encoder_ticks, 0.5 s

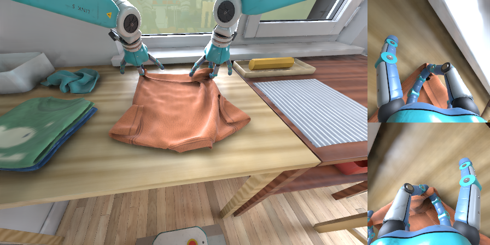R joints 75 33 -84 62 71 -58 -126, 632 -184 28, 34 0 -94, -94 4 -34, 1, tips 0 -9 121, 76 0 122, 0 5 119, -76 0 121. L joints 81 8 -93 29 -106 45 53, 696 80 32, 53 0 -85, 85 5 53, 0, tips 0 4 120, 77 0 121, 0 -5 118, -79 0 121. Torso joints 401. Base. Head -8 45. Camera 158 -11 254, 70 -10 -71, -14 -99 0
2903,2422,1094,2758,2850,1386,616,1,0,-9,121,76,0,122,0,5,119,-76,0,121,2970,2137,987,2376,844,2561,2653,0,0,4,120,77,0,121,0,-5,118,-79,0,121,401,0,0,2048,1957,2559

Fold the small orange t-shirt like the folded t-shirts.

2903,2422,1094,2758,2850,1386,616,26,0,-21,123,95,0,109,0,21,123,-95,0,109,2970,2137,987,2376,844,2561,2654,26,0,21,124,94,0,111,0,-22,123,-96,0,109,401,0,0,2048,1955,2559
